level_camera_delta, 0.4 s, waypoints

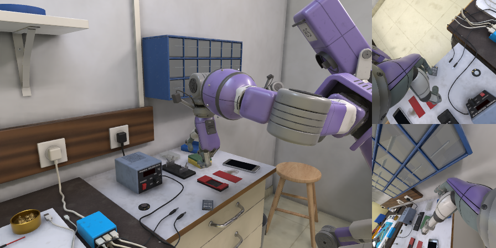R 262 195 1216, -60 29 -75, -75 11 65, 96, tips 15 -12 123, 21 106 124, 4 106 125, -13 107 122. L 22 282 709, -34 82 46, -48 -57 67, 23, tips 16 -21 106, 16 -73 108, 6 -43 74, -10 -40 66. Camera 1180, 0 24 97, 100 1 0

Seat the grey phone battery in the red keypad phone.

R500500500 L516566498492462467501t500500500i500500499m500500501r500500500
